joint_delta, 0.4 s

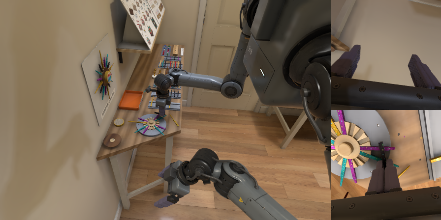R joints -3 -1 18 93 -60 -90 -127, 378 -284 51, 0 0 -100, -19 -98 0, 6. L joints -18 46 -44 130 31 -63 31, 330 210 156, 56 0 -83, 0 100 0, 94. Torso joints 670. Base. Camera 305 520 794, 5 -74 -67, -100 -9 3

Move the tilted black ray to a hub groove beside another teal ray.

R482510337519709502790494 L500500500500500500500500 B500500500
